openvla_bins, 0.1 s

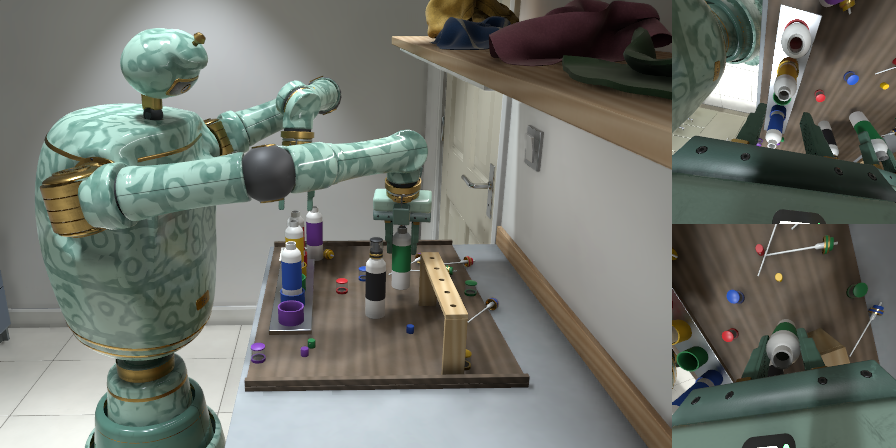R 134 46 1252, 4 86 51, 99 5 -15, 37. L -84 -41 1296, -3 99 13, 100 3 1, 48. Base. Camera 570, 0 -95 -32

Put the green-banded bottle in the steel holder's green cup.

111 123 130 128 106 120 77 133 122 149 127 146 132 111 128 128 128
